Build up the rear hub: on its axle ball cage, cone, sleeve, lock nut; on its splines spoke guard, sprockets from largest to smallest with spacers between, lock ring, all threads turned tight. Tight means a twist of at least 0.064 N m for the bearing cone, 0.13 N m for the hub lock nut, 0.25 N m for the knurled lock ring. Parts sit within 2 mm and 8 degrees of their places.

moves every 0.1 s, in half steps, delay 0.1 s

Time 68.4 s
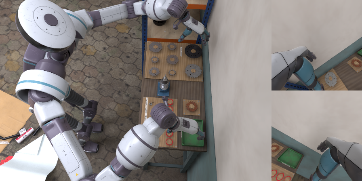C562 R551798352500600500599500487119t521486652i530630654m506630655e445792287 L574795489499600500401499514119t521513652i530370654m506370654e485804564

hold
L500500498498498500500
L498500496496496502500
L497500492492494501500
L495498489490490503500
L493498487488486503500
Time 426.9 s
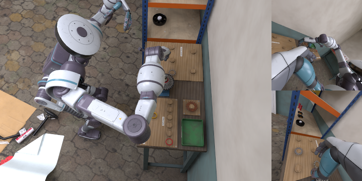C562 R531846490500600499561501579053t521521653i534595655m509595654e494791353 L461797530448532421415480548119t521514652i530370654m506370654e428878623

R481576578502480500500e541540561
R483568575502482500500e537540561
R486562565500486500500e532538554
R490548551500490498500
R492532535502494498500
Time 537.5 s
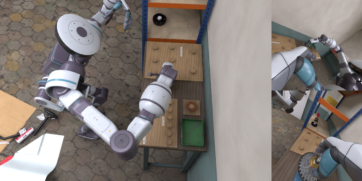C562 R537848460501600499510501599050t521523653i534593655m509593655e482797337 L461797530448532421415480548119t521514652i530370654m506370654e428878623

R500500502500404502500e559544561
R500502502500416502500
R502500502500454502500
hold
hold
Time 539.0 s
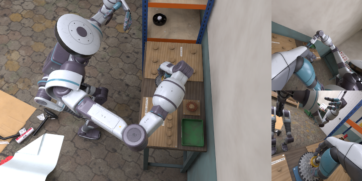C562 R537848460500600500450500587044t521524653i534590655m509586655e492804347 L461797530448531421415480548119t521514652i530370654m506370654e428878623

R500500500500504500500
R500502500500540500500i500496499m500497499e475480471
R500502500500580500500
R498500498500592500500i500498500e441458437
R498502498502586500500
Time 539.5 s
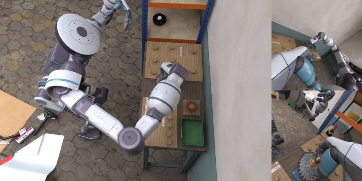C562 R537847460500600499493501600038t520527653i534586654m509585654e484798339 L461797530448531421415480548119t521514652i530370654m506370654e428878623

R500502500502580498500e454446464
R500502500502574498500
R498502502502570498500t503506499i499498500e469434490
R498502502502568498500t502507499m500498499
R500502502500566498500e489460505
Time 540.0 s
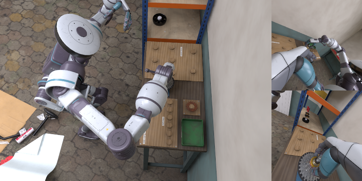C562 R538848459499600500552501585038t519526653i533585654m509585654e477786334 L461797530448531421415480548119t521514652i530370654m506370654e428878623

R500502502500566500500e507506505
R500502502500568500500t505508500m500497500e523540507
R502504500500578498500e540552523
R502504500498588498500
R500504504498596500500t505509499i500498500
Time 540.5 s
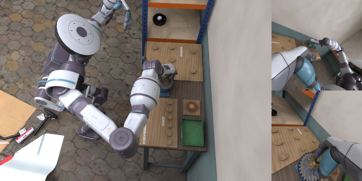C562 R538848459499600501593500536037t518526653i533584654m509584654e479788336 L461797530448532421415480548119t521514652i530370654m506370654e428878623

R499504506498602500500t506510498m500497499
R502504504498608500500e565464602
R502504502496608502500t505508499m500495499e563464612
R502506502496608502500e549436618
R500506502496608502500e530410622
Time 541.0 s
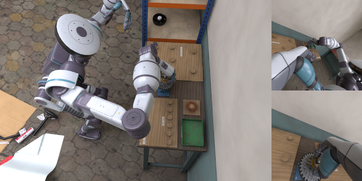C562 R538847459500600502584501446037t520527653i533583654m510586654e494782357 L461797530448532421415480548119t521514652i530370654m506370654e428878623

R498504502496610502500e516404621
R498506502498610504500e512430606
R500506502498586504500t501506499i500499500m499493499
R500506500498544502500
R498506500
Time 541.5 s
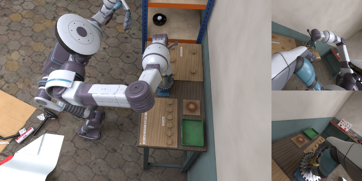C562 R538847459501600500514500401037t521528653i534584655m510588655e498763383 L461797530448531421415480548119t521514652i530370654m506370654e428878623

Rt501507499m499492498
hold
Rt500504499m500496499e498492504
Rt499500500i500499500m501500500e493482507
R500506502502498500500t500499500i500501500m500501500e491478507
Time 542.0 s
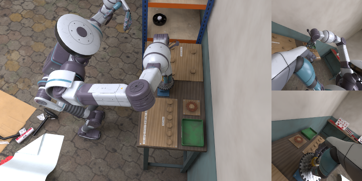C562 R537847459500600499512499401037t521527653i534584655m510587654e498762385 L461797530448531421415480548119t521514652i530370654m506370654e428878623

Rt500499500m500501500e491480507
R500506502502492500500t500499500i500502500m500502500
R500504502502484502500t500498500i500502500e494492497
R502504500500462500500t500495500i500506500m500506501
R502504500500430500500i500509500m500507501e488508450
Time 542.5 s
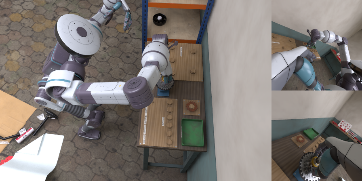C562 R538847459500600500521500402042t521526653i534586655m510589654e496758385 L461797530448531421415480548119t521514652i530370654m506370654e428878623

R500502500502410500500t500497500i500509500
R500500498502402498500i500503500m500501500
R498498498502400498500t500501500e468534398
R498498500502402498500i500498500m500498500
R500500500502402498500e454538392
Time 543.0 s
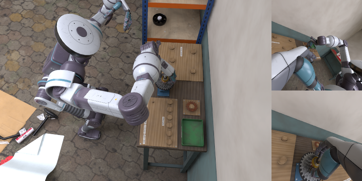C562 R538848459499600499586500450051t521522653i534594655m509594655e491762367 L461797530448531421415480548119t521514652i530370654m506370654e428878623

R500498500502402498500
R500498500502404498500e449542403
R500500498504408500500
R502498498504414500500
R502498498504422500500e468542444
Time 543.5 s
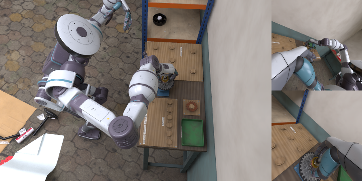C562 R537848460499600498592501540050t521522653i534593655m509593655e478775340 L461797530448531421415480548119t521514652i530370654m506370654e428878623

R502500498504428500500
R502498500504442498500
R502498500504470498500t500501500e493516487
R502500498502492500500
hold
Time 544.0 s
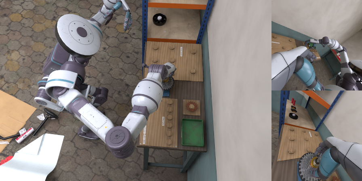C562 R538848460501600500569500573050t521522653i534593655m509593655e475781335 L461797530448531421415480548119t521514652i530370654m506370654e428878623

hold
hold
Rt501501500
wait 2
Rt500500501i500497500m500496500
Rt500499500i500495500m500494500
Ri500495500
Ri500495500m500494500
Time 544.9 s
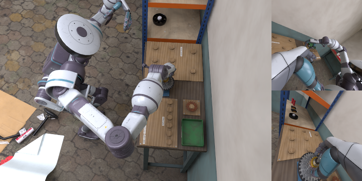C562 R538848460500600500569500573047t521522654i534590655m509589655e475780335 L461797530448531421415480548119t521514652i530370654m506370654e428878623

Rt500501500i500495500m500494500
Ri500495500m500494500
R498500498i500495500m500500499
Rt500505500i500498500m499497499
Rt501508499m499495498
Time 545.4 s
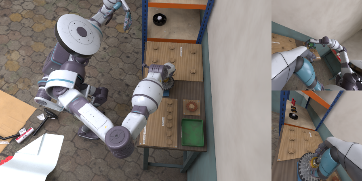C562 R538848460500600500569500573042t521522653i534584655m510585655e475780335 L461797530448531421415480548119t521514652i530370654m506370654e428878623

R500502500i499497499
Ri499496499m500495499
Rm500495499
Rt500506499
hold
R498502498500510502500
R500502498500530502500
R500504500500546500500
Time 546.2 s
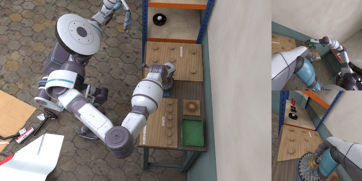C562 R538847460500600500570500571038t521525653i533583655m509584655e475780335 L461797530448531421415480548119t521514652i530370654m506370654e428878623

R500504500500552500500t502508499i500497499m500493498e509470523
R500504500498554502500t502506500m500494499
R500504498498554502500
R498504498498554500500
R498506498498554500500t504507499e530490538
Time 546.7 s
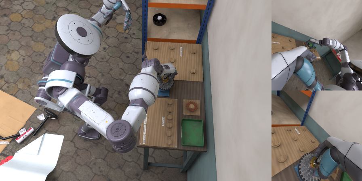C562 R538847460500600501594500534037t519525653i534582654m509584655e478774340 L461797530448531421415480548119t521514652i530370654m506370654e428878623

R498504500498554502500e538504541
R498504502498554502500
R500506502498554502500
R498506500498554502500t503507499m499492497
R498506500498554502500t503506500i499499500m499493498e531482558
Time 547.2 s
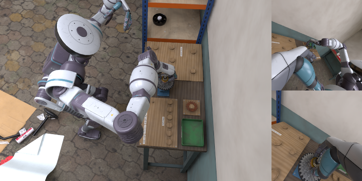C562 R538847459500600501599500486037t520525653i534582654m509584655e485772351 L461797530448532421415480548119t521514652i530370654m506370654e428878623

R498506502500556502500
R498506502500556500500e529484562
R498506502498554502500
R498506502498554502500e521476559
R498506502500554502500e519478561
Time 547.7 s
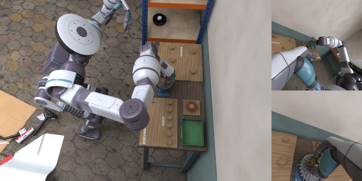C562 R538847459501600501581500441037t521525654i533582654m509584655e492768364 L461797530448532421415480548119t521514652i530370654m506370654e428878623

R498506502500544502500t503508499i500497500m500492498
R500506502500524502500
Rt502506499
hold
hold
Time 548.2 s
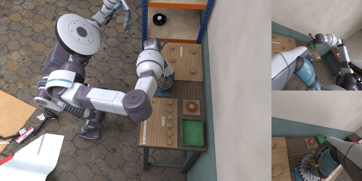C562 R538847459501600500560500420037t521526654i534581655m510585655e495765373 L461797530448532421415480548119t521514652i530370654m506370654e428878623

Rt501503500i500499500m499495499
R498506502500500502500t500501500i500499500m500499500
R498506502500498502500t500499500i500501500m500501500
R498506502502496500500
R498506502502490500500t500499500i500501500m500501500
R500504500500478502500t500498500i500501500m500501500e492498485
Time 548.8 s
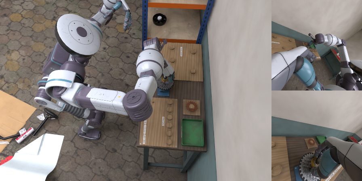C562 R538847459501600500562499421039t521525654i534583655m510586655e495765373 L461797530448531421415480548119t521514652i530370654m506370654e428878623

R502504502500450502500t500495500i500505500m500505500
R500504502502424500500t500494500i499511500m500510500e468514428
R498502500502414500500t500496499i499512499m500510499
R498500498502410498500t500500499i500507500m500506500e455530406
R500500500502410498500t500503500i500501500m500499500e451534404
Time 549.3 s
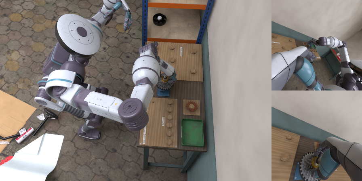C562 R537848459499600499592500460054t521519653i533593655m510595655e490767360 L461797530448531421415480548119t521514652i530370654m506370654e428878623

R500498500504410500500t500503500i500498500
R502498500504412500500e453544418
R502498498504414500500t500502500
R500498498504420498500t500501500
R502500498504426500500e477538459
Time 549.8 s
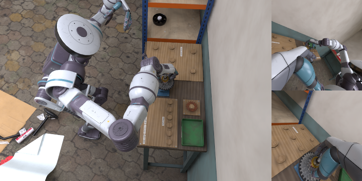C562 R537848459499600498592501539051t521522653i533594654m510594655e478777340 L461797530448531421415480548119t521514652i530370654m506370654e428878623

R502498500504442500500
R504498502504470500500
R502498500
hold
R500500500500500500500
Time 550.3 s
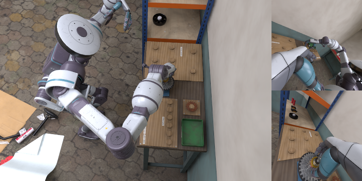C562 R538848459500600500569500573051t521522653i533594654m510594655e476783334 L461797530448531421415480548119t521514652i530370654m506370654e428878623

Rt500503500i500497500m500496500
Rt500505500i500496500m500495500
Rt500499500i500496500m500495500
Rt500499500i500496500m500495500
Ri500496500m500495500
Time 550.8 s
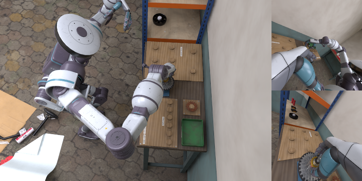C562 R537848459500600500569500573045t521523653i533590654m509589655e476783334 L461797530448531421415480548119t521514652i530370654m506370654e428878623

Ri500496500m500495500
Ri500496500m500498500
Ri500496500m499500500
Ri500496500
Rt501507499i500498499m500496498
hold
Rt501507499i500498499m500495499
hold
Rt500506500
R500502500500510500500
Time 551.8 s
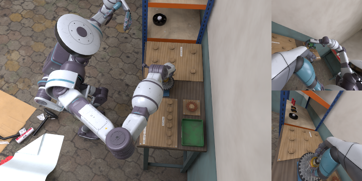C562 R538848460500600500569500573039t521525653i534584654m509584654e475783334 L461797530448531421415480548119t521514652i530370654m506370654e428878623

R500502500500530500500
R500502500500546500500e504472515
R500504500500552502500
R500504500500554502500
R500504500498554500500e518468532
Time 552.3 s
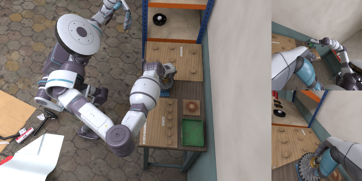C562 R538847459500600501586500551038t519525653i534583654m509584655e476779337 L461797530448531421415480548119t521514652i530370654m506370654e428878623

R500504498498554500500t504505499
R498504502498554500500
R500504502498554500500e530476550
R500504502498554500500
R500504500500554502500e528472556
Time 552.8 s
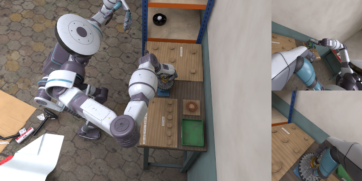C562 R538847459500600501600500505038t521525653i534583654m509584655e482772346 L461797530448532421415480548119t521514652i530370654m506370654e428878623

R500504500500554502500
R500504500498554502500
R500504502498554502500e531482562
R500504502498554502500
R498504502498554502500
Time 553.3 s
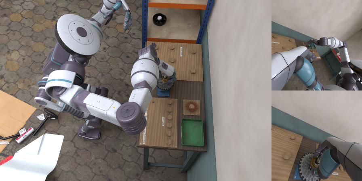C562 R538847459500600501589500454038t522525653i534583654m509585655e490766362 L461797530448532421415480548119t521514652i530370654m506370654e428878623

R498504502498554500500e525490557
R498506502500554502500m500494498
R498506502500544502500
R500504500498524502500
R498504502
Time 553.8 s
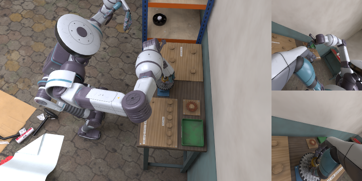C562 R538847459501600500561500421038t522526653i534583654m510586655e495765373 L461797530448531421415480548119t521514652i530370654m506370654e428878623

hold
hold
Rt500502500m499496499
R498504500502500500500t500501500i500499500m500499500
R498504500502498500500t500499500i500501500m500501500
R498504500500496500500t500499500
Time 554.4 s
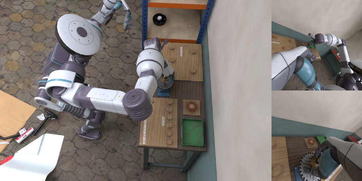C562 R538847459500600500560500420038t522526653i534583654m510586655e495765373 L461797530448531421415480548119t521514652i530370654m506370654e428878623

R500504502500490500500t500498500i500502500m500502500e497498494
R500504502500478502500e492498483
R500502500502450502500t500495500i500504500m500505500
R502502500502424500500t500496500i500504500e467512424
R500502498502414498500t500498500i500504500m500504500
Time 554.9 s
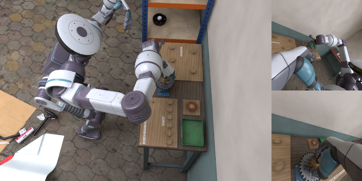C562 R537848459499600499575500434044t522523653i534586654m510589655e493765368 L461797530448531421415480548119t521514652i530370654m506370654e428878623

R498498500502412498500e454526408
R500498500502410500500t500502500i500503500m500502500
R500498500502410500500e452542410
R502500498504412498500t499501500i500502500
R500498498504414498500m499500500e458542431
